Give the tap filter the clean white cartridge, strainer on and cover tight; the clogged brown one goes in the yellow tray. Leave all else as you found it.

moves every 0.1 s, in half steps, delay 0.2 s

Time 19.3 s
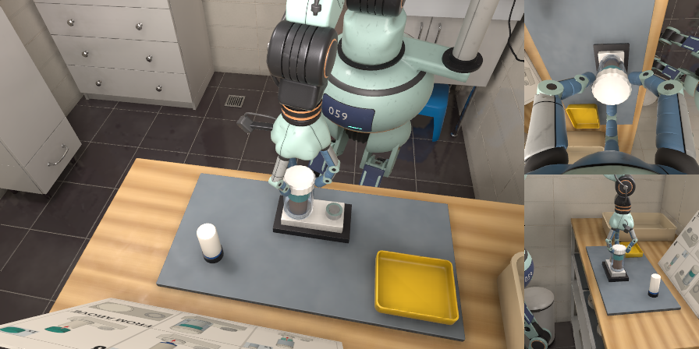C549 R508631361500600500569500573056t500464646i531518646m469518646e536513422

R500500500500582500500i503502500
R500500500502600499500
R500498500500606500500
R500498500500608500500
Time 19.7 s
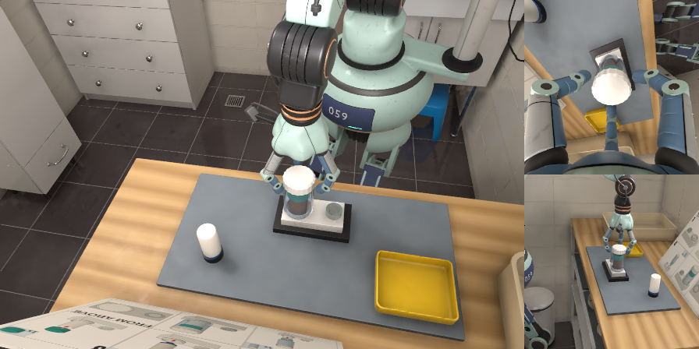C549 R508631361500600500592500539067t500458646i536521646m464521646e536513422

R500500500500608500500
R500500500500610500500
R500500500500608500500
R500500500500608500500
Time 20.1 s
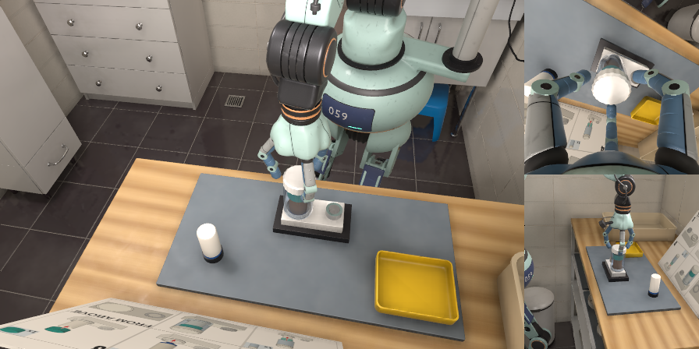C549 R508631361500600500591500460068t500458646i536522646m463521646e536513422

R500500500502608499500
R500500500502610499500
R500500500500608500500
R500500500500608500500
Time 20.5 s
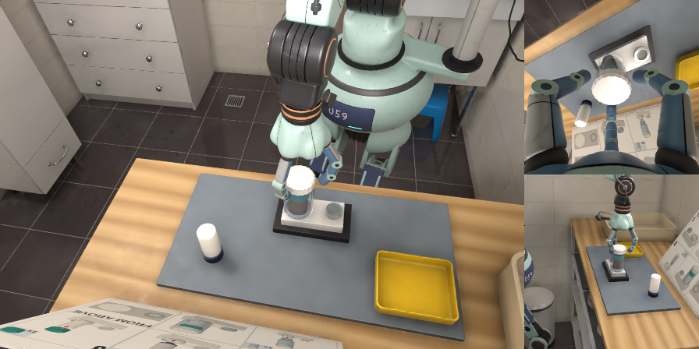C549 R508631361500600500532500405068t500458646i536522646m463521646e536513422

R500500500500608500500
R500500500500610500500
R500500500500608500500
R500500500500604500500
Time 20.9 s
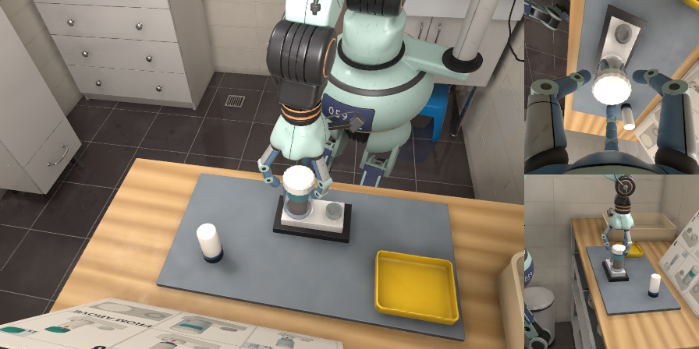C549 R508631361500600500452500412068t500458646i536522646m463521646e536513422

R500500500500590500500
R500500500500568500500
R500500500500540500500
hold
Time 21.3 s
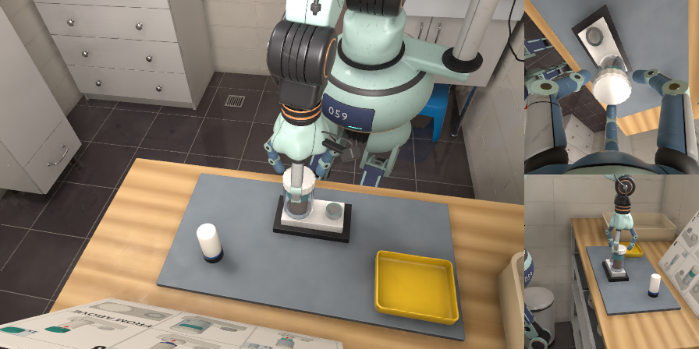C549 R508631361500600500405500470068t500458646i536522646m463521646e536513422

hold
hold
R500500500500498500500t500511501i491494501m510495501
R500500500500496500500t500507499i492494499m509495499
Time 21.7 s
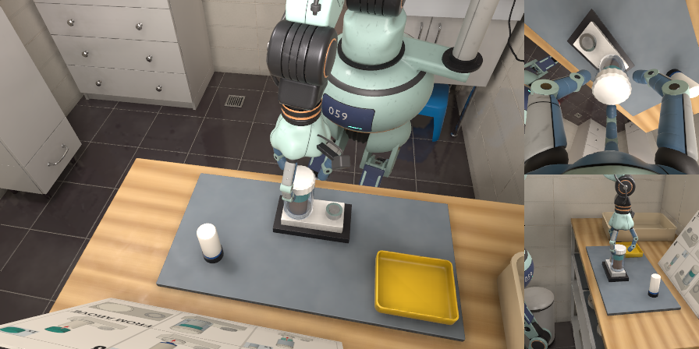C549 R508631361500600500401500487068t500458646i536522646m463521646e536513422

R500500500500496500500t500503500i498498500m503499500
R500500500500496500500t500503499i497498499m503498499
R500500500500496500500t500515496i483490494m518490494
R500500500500490500500t500526490i469482485m531482485
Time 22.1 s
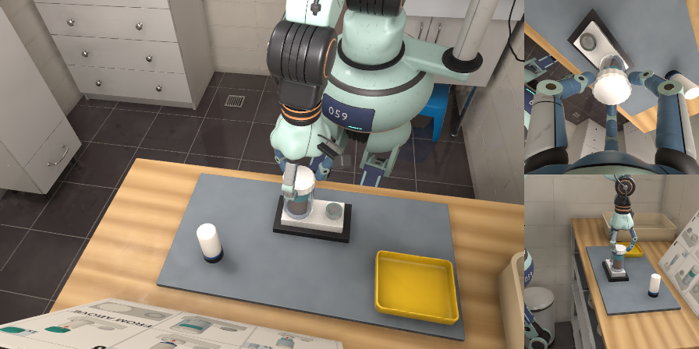C549 R508631361500600500401500485056t500464646i531518646m469518646e536513422

R500500500500468500500t500531487i464479479m537479479
R500498500500444500500m536480479
R500498500500418500500
R500498500500400500500t500529487
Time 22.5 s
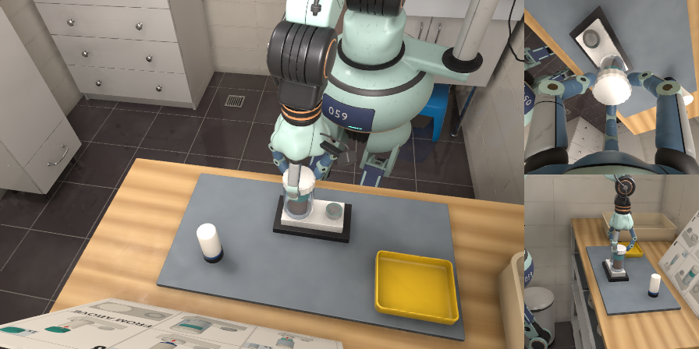C549 R508631361500600500405500468050t500467646i529517646m471516646e536513422

R500498500500392500500
R500498500500392500500
R500498500500392500500
R500498500500390500500
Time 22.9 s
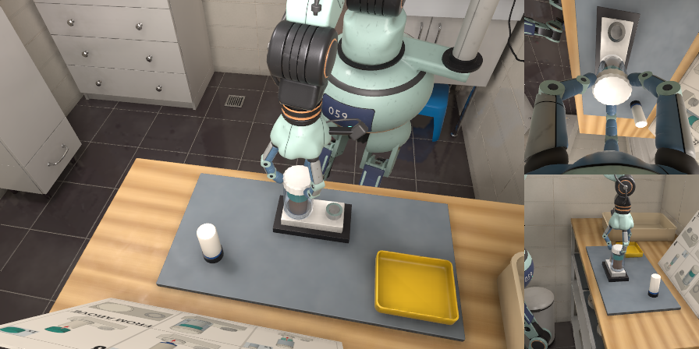C549 R508631361500600500452500412050t500467646i529518646m471516646e536513422

R500498500500392500500
R500498500500392500500
R500498500499394498500i466477479m537481479
R500496500499392498500
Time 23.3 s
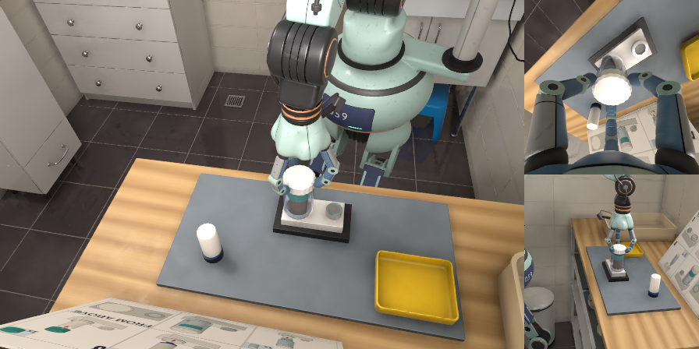C549 R508631361500600500533500406050t500467646i529518646m471516646e536513422

R500496500500390500500
R500498500500392500500
R500498500500392500500
R500498500500392500500
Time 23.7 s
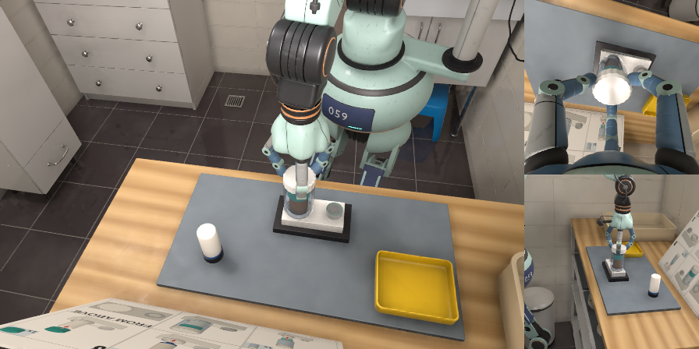C549 R508631361500600500592500460050t500467646i529517646m471517646e536512422

R500498500500390500500
R501498502500394500500
R501498502500410500500
R500498500500432500500
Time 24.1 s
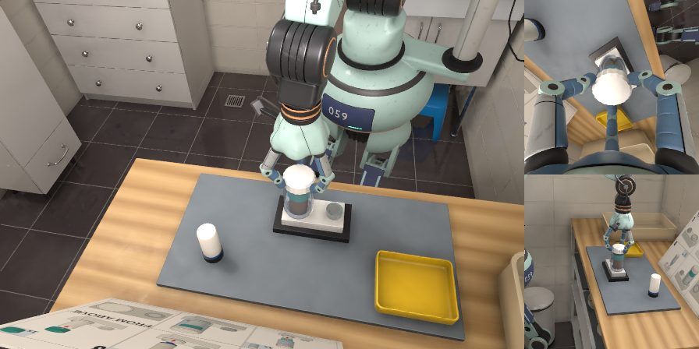C549 R508630361500600500595500530050t500467646i530516646m472517646e536513422

R500500500500462500500i464480479m535479479
hold
hold
R500498500500500500500
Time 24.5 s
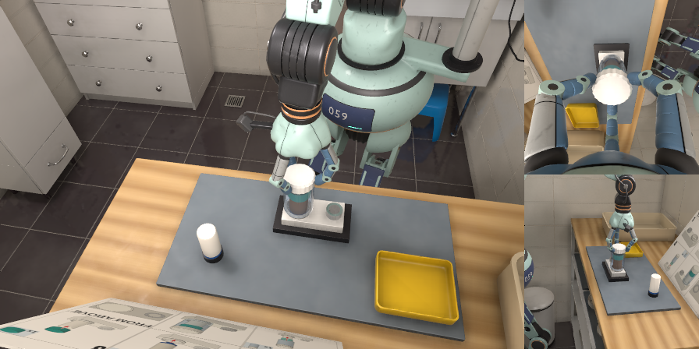C549 R508630361500600500567500574050t500467646i530516646m472517646e537512422

hold
R498496501
R498478501
R500456500
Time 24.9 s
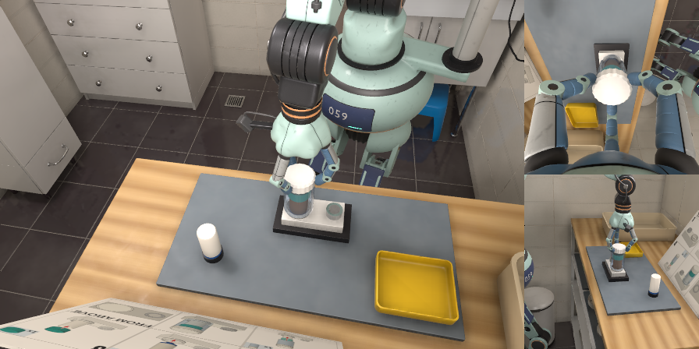C549 R508630361500600500567500574050t500467646i529517646m471517646e537512422

R501436502
R500426500
R500434500
R500452500
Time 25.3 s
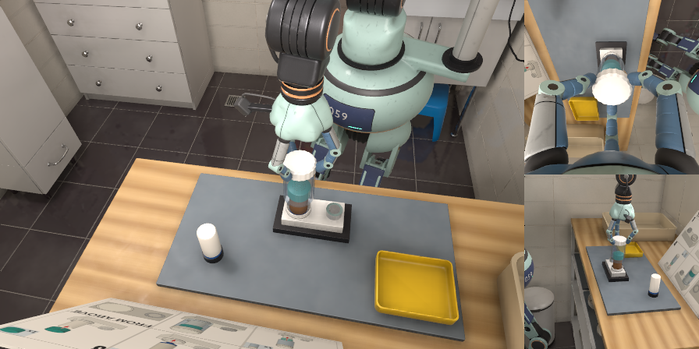C549 R508619361500600500567500574050t500467646i529517646m471517646e539510426

R500476500
hold
hold
R475500505500506500500
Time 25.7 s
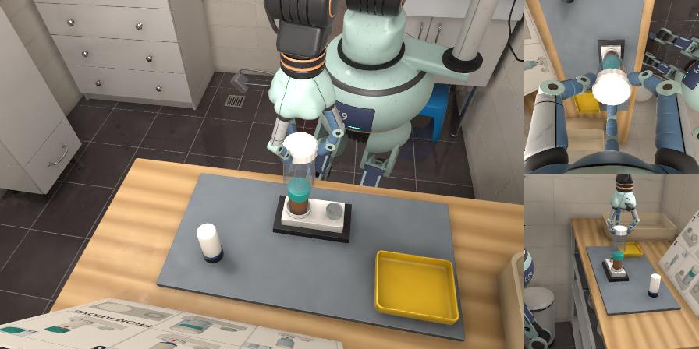C549 R508611361500600500567500574050t500467646i529517646m471517646e541507431

R451500513500514500500
R426500521500520500500
R408504528500522500500
R404518529500524500500
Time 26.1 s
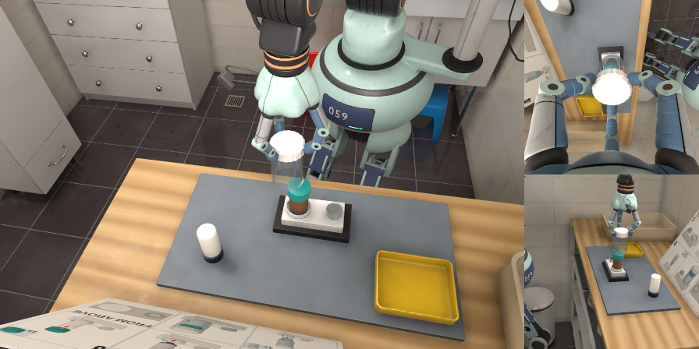C549 R501611363500600500572500569050t500467646i529517646m471517646e539508431

R411538526500522500500
R439566518500516500500
R470584507501510502500
R491584502
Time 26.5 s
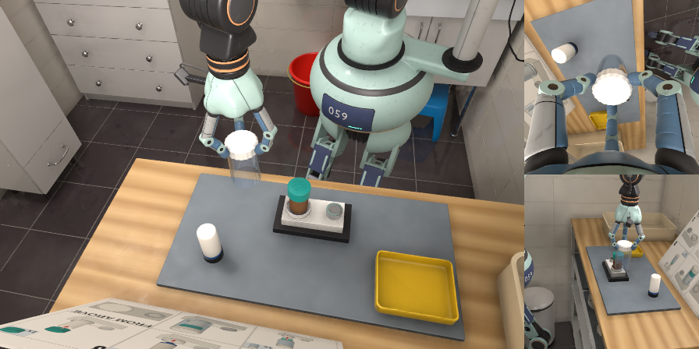C549 R481617369501600500583499556050t500467646i529517646m471517646e531511428

R500574500500502503500
R501560502498502501500
R501548502i464480479m534479480
R500534500500502500500
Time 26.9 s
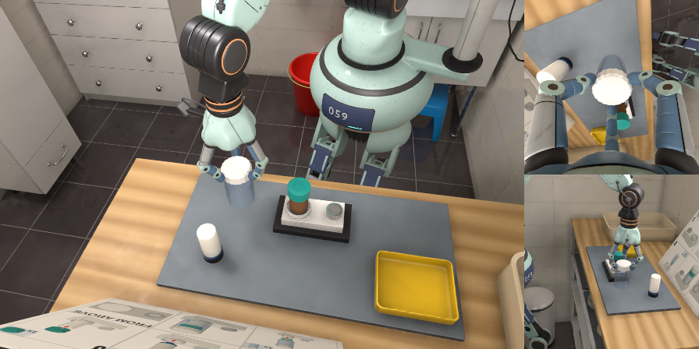C549 R479634369500600500585500553050t500467646i529517646m471517646e524517422

R502522499
hold
hold
R500504500
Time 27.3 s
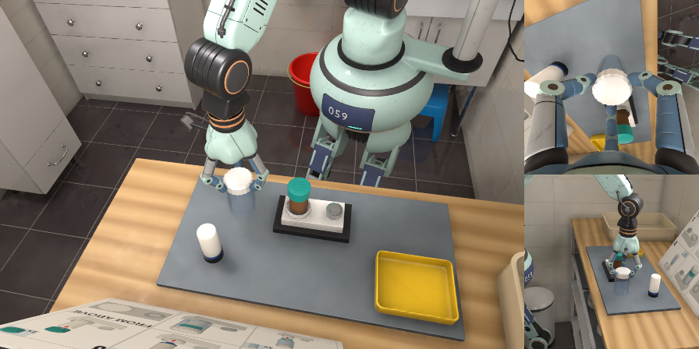C549 R479641369500600500585500553050t500468645i529517646m471517646e521520419

hold
Rt500522492i472483486m528483486
R500502500t500508498i490494497m510494497
Rt500499500i501500500m499500500
R500502500t500497500i502501500m498501500
Rt500495500i504502500m496502500
R500500500t500491500i507504500m493504500
R500496500m493504500
R500478500m496502500
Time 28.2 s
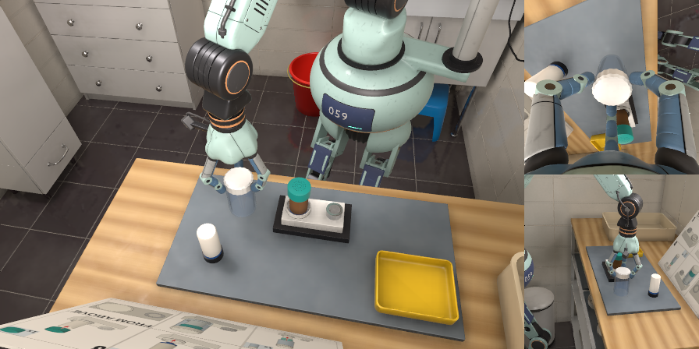C549 R479641370500600500585500553059t500463646i533519646m467519646e521520419

R504460499500498500500t500499501i501500501
R523444493500492500500
R545442488500488500500
R567458480500482500500
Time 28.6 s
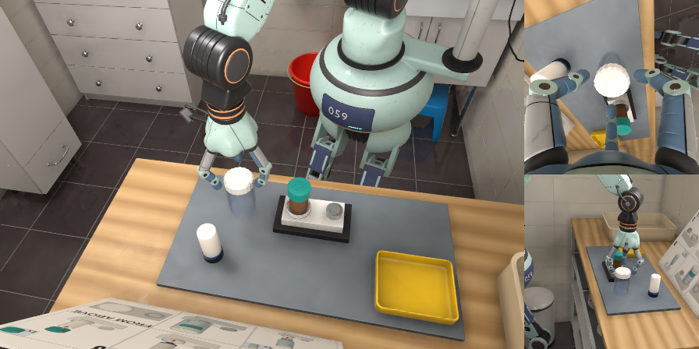C549 R480635369500600500584500554071t500456646i538522646m462521646e523518420

R583482474500478500500
R584496473500478500500
R579500475500478500500
R561500482500482497500
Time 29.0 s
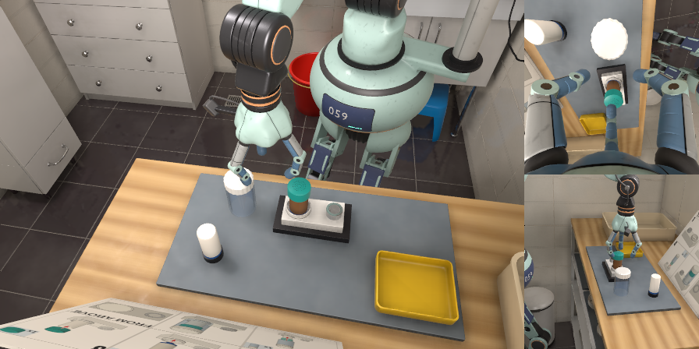C549 R496627364499600500576500565070t500457647i537522647m462521646e532513424

R543500489500488497500
R522500495
R506500498500498500500
hold
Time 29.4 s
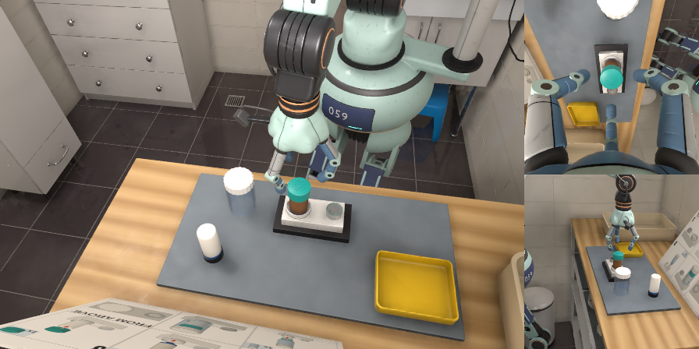C549 R508627361500600500568500574070t500457647i537521647m462521646e537512423

hold
R500518500
R501536502
R501542502
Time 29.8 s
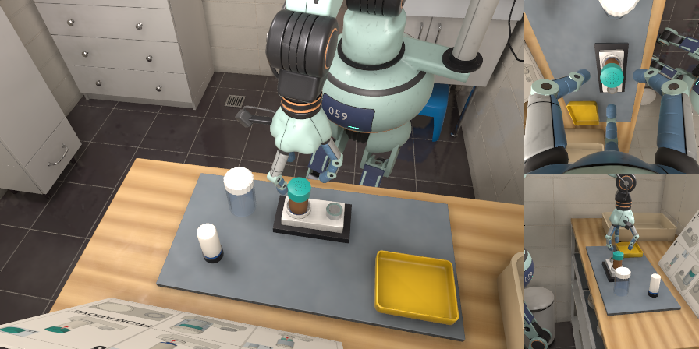C549 R508628361500600500567500574070t500457647i537521647m462521646e537512423

R500538500
R500528500
R500518500
R500510500
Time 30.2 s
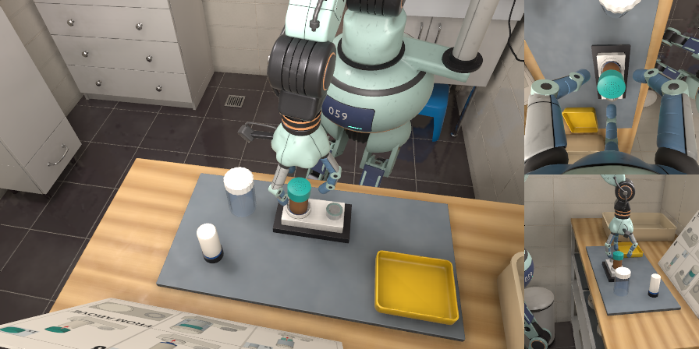C549 R508636361500600500567500574070t500457647i537521647m462521646e535514419

hold
hold
Rt500506500i494497500m505497501
Rt500512500i489494500m510494501
Rt500512500i489494500m510494500
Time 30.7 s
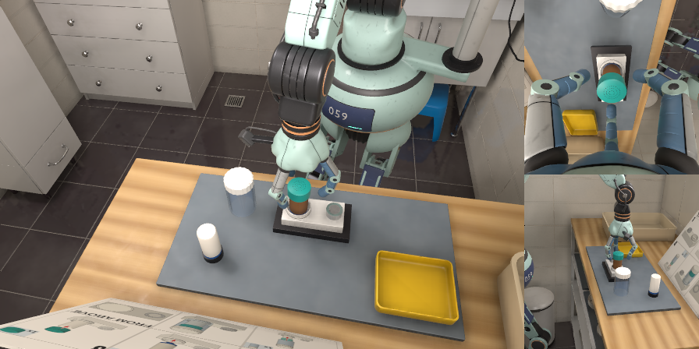C549 R508638361500600500567500574070t500457647i537521647m462521646e535515418

Rt500511500i490494500m511494500
Rt500508498i490494497m511494497
Rt500504500i497498500m504498500
R500498500t500506498i492495497m508496497
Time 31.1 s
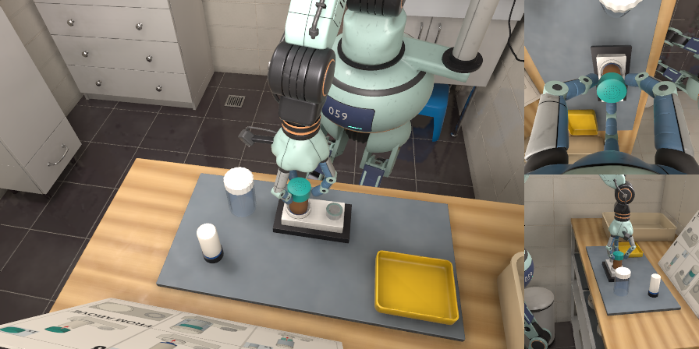C549 R508638361500600500567500574042t500471647i525514647m474515647e535515418

R500484500t500512495i485491493m515492493
R500468500t500515494i480489490m519489491
R501464502t500513495i482490492m517490493
R500468500t500513495i481490491m517490492
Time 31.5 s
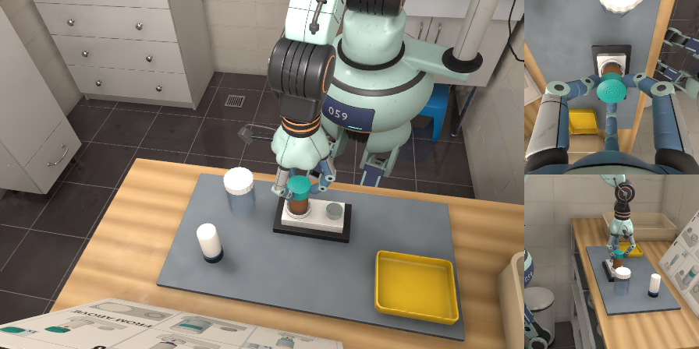C549 R508636361500600500567500574037t500474646i523513646m476514646e535515419

R500482500
hold
hold
R498500476500498500500
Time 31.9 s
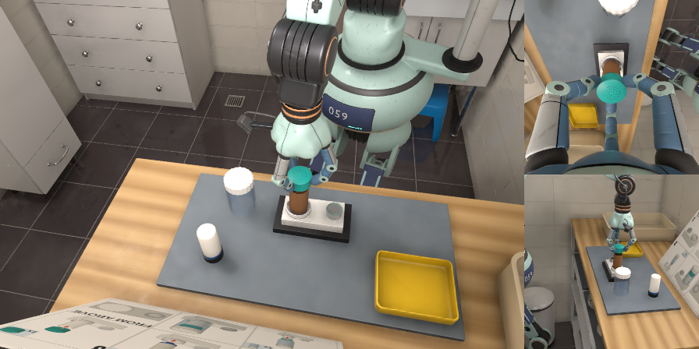C549 R508630361500600500567500574037t500474646i523513646m476513646e537512422

R493498448500496500500
R490500424500494500500
R488504408500494500500
R486522404499494498500
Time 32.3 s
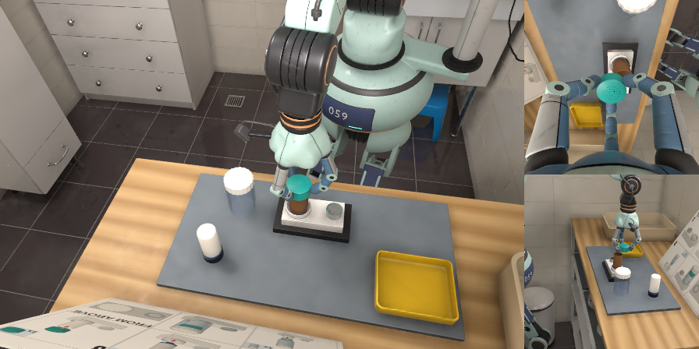C549 R507630354500600500566500575037t500474646i523513646m476513646e536515419

R489542413499496498500
R493566443
R498582473498498501500
R498584491
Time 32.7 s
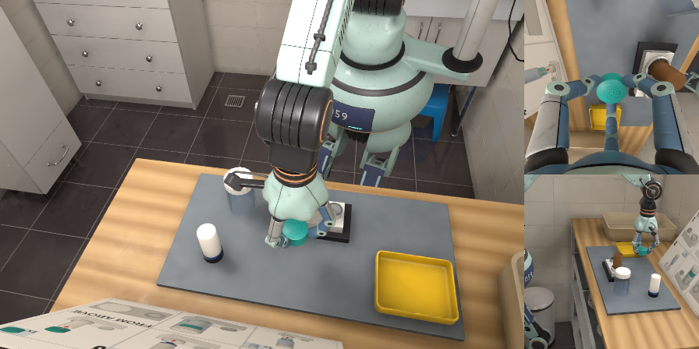C549 R505636334501600501563499578037t500474646i523513646m476513646e532526404

R499572498
R500560500
R500548500
R501534502
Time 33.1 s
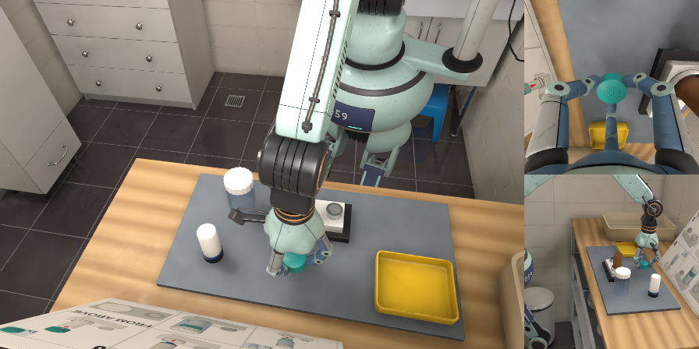C549 R505652332500600501562499578037t500474646i523513646m476513646e529536396

R501522502
hold
hold
R500502500t500514494m519490491
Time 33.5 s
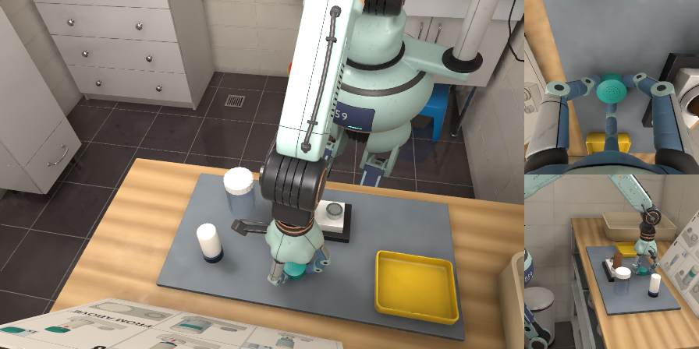C549 R505660332500600500562500578037t500474646i523513646m476513646e528540393

hold
Rt500511496i485492494m514493494
Rt500503499i495497498m505497498
R500500500t500499500i501500500m499500500
Rt500497500i503501500m497501500
Rt500495500i504502500m496502500
R500498500t500491500i508505500m493505500
R500494500i506504500m495504500
R500476500
